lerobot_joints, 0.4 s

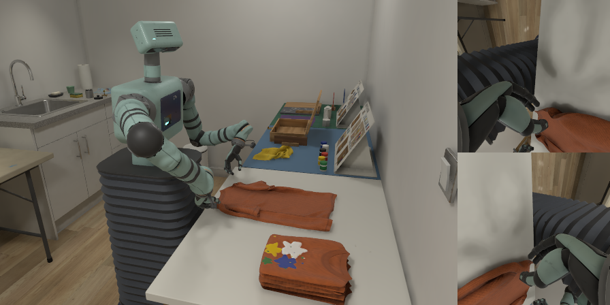R joints 75 73 -113 124 -65 25 -2, 302 -155 62, 42 71 -57, -86 12 -49, 26, tips 12 20 104, 18 59 105, 3 59 105. L joints 2 25 -7 121 118 -131 -119, 306 152 64, 41 -72 -56, 86 11 49, 27, tips 13 -20 104, 18 -58 106, 3 -59 105. Torso joints 291. Base. Camera 673 -1225 690, -26 90 -35, 96 27 -3
{"right_j1.pos": 74.5, "right_j2.pos": 73.0, "right_j3.pos": -112.6, "right_j4.pos": 124.0, "right_j5.pos": -65.4, "right_j6.pos": 25.5, "right_j7.pos": -2.1, "right_grip.pos": 32, "right_thumb_x.pos": 12.5, "right_thumb_y.pos": 20.1, "right_thumb_z.pos": 104.5, "right_index_x.pos": 17.7, "right_index_y.pos": 58.8, "right_index_z.pos": 105.2, "right_middle_x.pos": 3.2, "right_middle_y.pos": 58.8, "right_middle_z.pos": 105.0, "left_j1.pos": 1.8, "left_j2.pos": 25.4, "left_j3.pos": -7.2, "left_j4.pos": 121.4, "left_j5.pos": 117.8, "left_j6.pos": -130.8, "left_j7.pos": -118.9, "left_grip.pos": 33, "left_thumb_x.pos": 12.7, "left_thumb_y.pos": -19.5, "left_thumb_z.pos": 104.3, "left_index_x.pos": 17.6, "left_index_y.pos": -58.4, "left_index_z.pos": 105.8, "left_middle_x.pos": 3.4, "left_middle_y.pos": -58.9, "left_middle_z.pos": 105.2, "t1.pos": 290.8, "forward.pos": 0.0, "left.pos": 0.0, "turn_left.pos": 0.0}

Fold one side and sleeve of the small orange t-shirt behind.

{"right_j1.pos": 65.1, "right_j2.pos": 78.3, "right_j3.pos": -100.5, "right_j4.pos": 118.5, "right_j5.pos": -48.5, "right_j6.pos": 39.1, "right_j7.pos": -16.8, "right_grip.pos": 32, "right_thumb_x.pos": 12.6, "right_thumb_y.pos": 19.4, "right_thumb_z.pos": 104.3, "right_index_x.pos": 17.8, "right_index_y.pos": 58.8, "right_index_z.pos": 105.3, "right_middle_x.pos": 3.2, "right_middle_y.pos": 59.0, "right_middle_z.pos": 105.1, "left_j1.pos": 3.7, "left_j2.pos": 29.6, "left_j3.pos": -4.9, "left_j4.pos": 117.0, "left_j5.pos": 127.1, "left_j6.pos": -125.6, "left_j7.pos": -112.5, "left_grip.pos": 33, "left_thumb_x.pos": 12.7, "left_thumb_y.pos": -19.6, "left_thumb_z.pos": 104.3, "left_index_x.pos": 17.6, "left_index_y.pos": -58.3, "left_index_z.pos": 105.8, "left_middle_x.pos": 3.3, "left_middle_y.pos": -58.8, "left_middle_z.pos": 105.3, "t1.pos": 290.9, "forward.pos": 0.0, "left.pos": 0.0, "turn_left.pos": 0.0}
